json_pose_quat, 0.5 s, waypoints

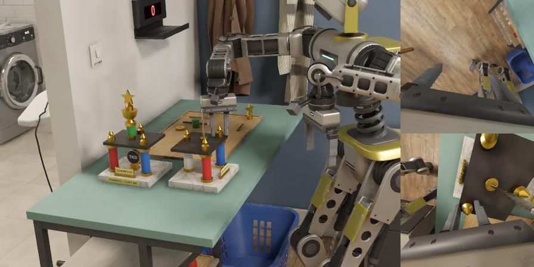R 429 -127 147, 0 0 -100, 98 -18 0, 32. L 308 350 230, 0 0 -100, 0 -100 0, 110. Base. Camera 937 1616 793, -23 -91 -34, -96 26 -5
{"right": {"position": [0.429, -0.127, 0.147], "rotation": [0.000, -0.767, -0.641, 0.000], "gripper": 0.032}, "left": {"position": [0.308, 0.350, 0.230], "rotation": [0.001, 1.000, 0.000, 0.000], "gripper": 0.110}, "base": [0.000, 0.000, 0.000]}

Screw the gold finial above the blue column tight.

{"right": {"rotation": [0.000, -0.314, -0.950, 0.000]}, "left": {"position": [0.307, 0.351, 0.229]}}
